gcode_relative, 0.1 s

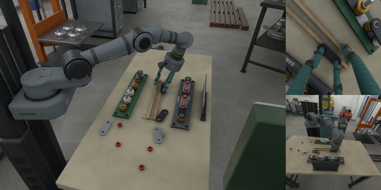R 588 263 879, -31 6 -95, -93 19 32, 57. Base. Camera 488 -710 1581, -1 78 -62, 100 0 -1

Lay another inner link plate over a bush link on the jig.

G91 G1 X2.7 Y-2.1 Z-1.1 A0.0 B-0.4 C0.0 S57.1
